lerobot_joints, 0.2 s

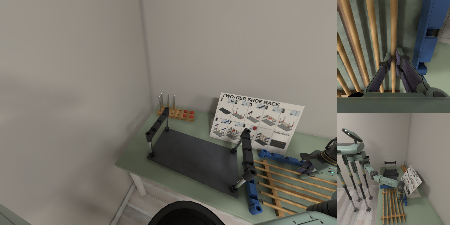R joints 68 87 -90 40 -92 88 -119, 690 -523 26, 0 0 -100, 100 1 0, 10. Torso joints 605. Base. Camera 236 29 625, 72 26 -64, 34 -94 0
{"j1.pos": 68.4, "j2.pos": 87.1, "j3.pos": -89.6, "j4.pos": 40.1, "j5.pos": -92.2, "j6.pos": 88.2, "j7.pos": -118.7, "grip.pos": 9, "t1.pos": 604.9, "forward.pos": 0.0, "left.pos": 0.0, "turn_left.pos": 0.0}

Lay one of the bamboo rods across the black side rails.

{"j1.pos": 68.7, "j2.pos": 89.2, "j3.pos": -88.9, "j4.pos": 40.6, "j5.pos": -91.3, "j6.pos": 90.2, "j7.pos": -118.5, "grip.pos": 0, "t1.pos": 605.0, "forward.pos": -0.1, "left.pos": 0.0, "turn_left.pos": 0.0}
